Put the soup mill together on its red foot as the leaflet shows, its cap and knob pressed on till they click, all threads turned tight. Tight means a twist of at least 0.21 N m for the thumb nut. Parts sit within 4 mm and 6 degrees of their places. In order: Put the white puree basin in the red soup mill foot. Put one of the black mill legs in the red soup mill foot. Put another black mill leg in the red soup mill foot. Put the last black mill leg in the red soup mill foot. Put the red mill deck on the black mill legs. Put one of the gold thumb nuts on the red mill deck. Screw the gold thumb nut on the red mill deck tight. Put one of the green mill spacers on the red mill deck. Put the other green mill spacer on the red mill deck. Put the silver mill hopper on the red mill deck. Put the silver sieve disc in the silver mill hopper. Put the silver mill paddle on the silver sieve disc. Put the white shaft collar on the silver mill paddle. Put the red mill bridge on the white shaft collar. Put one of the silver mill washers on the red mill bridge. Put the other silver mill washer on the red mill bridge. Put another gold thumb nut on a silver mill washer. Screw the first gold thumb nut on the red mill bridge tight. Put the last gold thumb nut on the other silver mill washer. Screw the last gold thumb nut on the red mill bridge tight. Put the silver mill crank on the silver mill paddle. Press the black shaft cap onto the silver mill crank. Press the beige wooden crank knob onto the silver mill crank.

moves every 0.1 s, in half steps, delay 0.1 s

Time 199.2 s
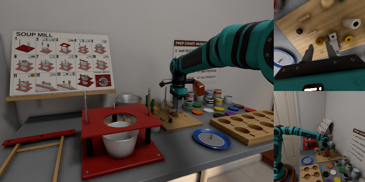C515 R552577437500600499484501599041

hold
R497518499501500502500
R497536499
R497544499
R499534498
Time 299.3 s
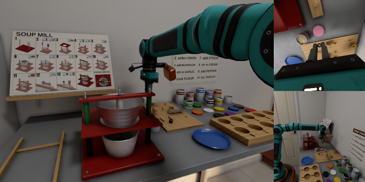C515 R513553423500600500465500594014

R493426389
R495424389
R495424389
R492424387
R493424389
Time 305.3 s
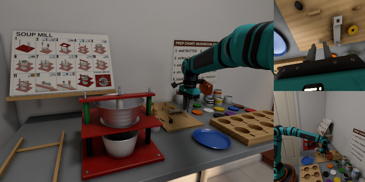C515 R567578437500600500465500594024

R499498498
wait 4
R497498499
hold
hold
hold
R499518498
R499536498
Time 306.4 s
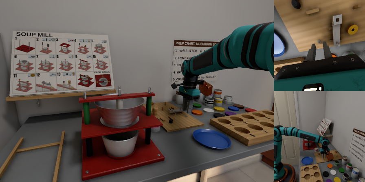C515 R567578437500600500465500594024

R499544498
R499536498
hold
hold
hold
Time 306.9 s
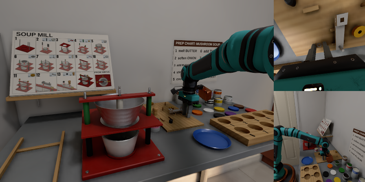C515 R567586437500600500465500594024

R497498499500502500497
hold
hold
R499498498500500500497
hold
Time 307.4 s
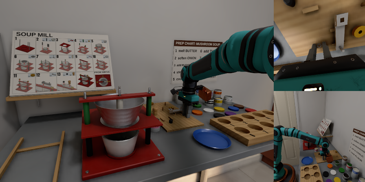C515 R567586437500600500466500594018

R499498498500500500497
hold
R499498498500500500497
hold
R499498498502500499497
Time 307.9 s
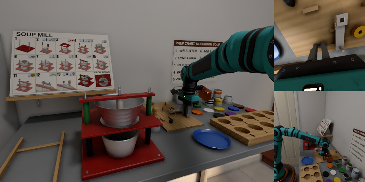C515 R567586437500600500466500594015

hold
hold
hold
R496468495500500500495
R488436489
R469406474
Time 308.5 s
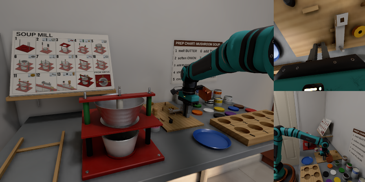C515 R567585437500600500466500594014

R445400457
R423412440
R409424430
R402434426
R399438425
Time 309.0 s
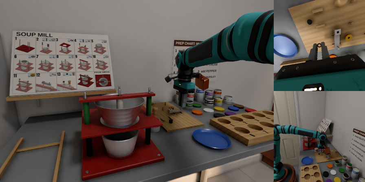C515 R553565427501600501466499594014

R401438424
R401438424
R401438424
R401438424
R401438424
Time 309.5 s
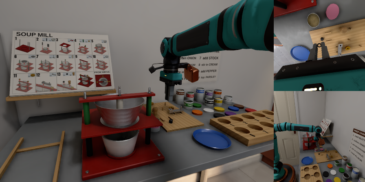C515 R534553412501600501466499594014

R401438424
R401438424
R401440424
R401438424
R399438425
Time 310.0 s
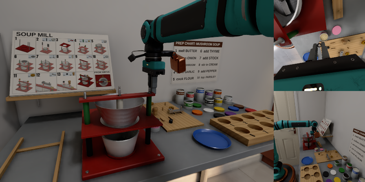C515 R512540396501600501466499594014

R399438425
R401438424
R401438424
R401438424
R402438426
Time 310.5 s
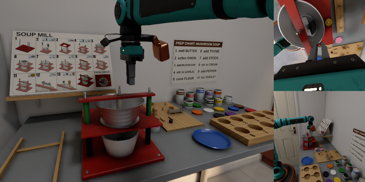C515 R491527380501600501466499594014

R402438426
R401442424
R401456424
R412496431
R428538445
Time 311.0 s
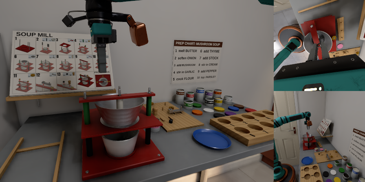C515 R468515362501600501466499594014

R456564466
R478564482
R494542494
R501520497
hold
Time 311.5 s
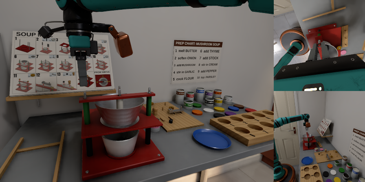C515 R460526356500600500466500594014

hold
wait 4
R506496498
hold
hold
hold
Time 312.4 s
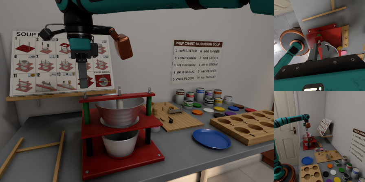C515 R460526356500600500466500594014

hold
R501512497
R503524497
R503528497
R504520499
R502510499
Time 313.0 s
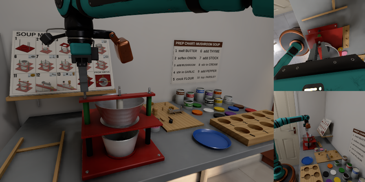C515 R460530356500600500466500594014

hold
hold
hold
R503508497
R503518497
R504522499
